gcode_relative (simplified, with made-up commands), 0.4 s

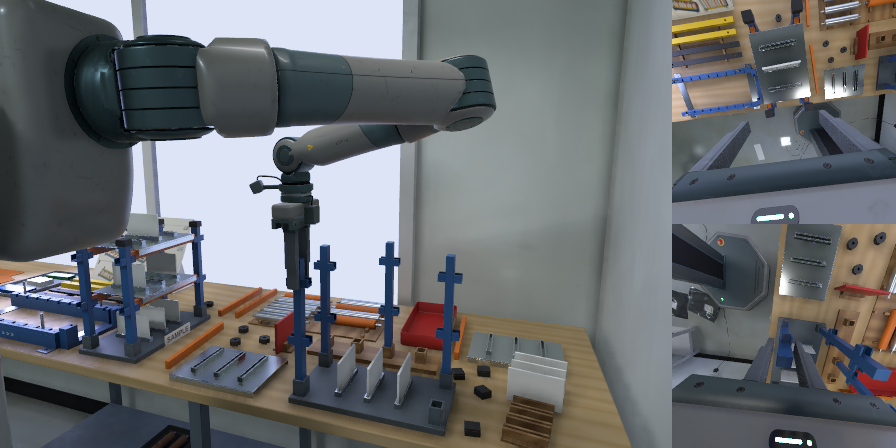R 444 -227 1070, 0 -1 -100, 100 -1 0, 37. L 497 343 1310, 0 0 -100, 0 -100 0, 128. Base. Camera -381 -622 1342, 92 35 -17, 35 -94 0

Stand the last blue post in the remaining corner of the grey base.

T1 G91 G1 X0.6 Y-1.3 Z61.8 A0.1 B0.1 C-1.5 S36.9
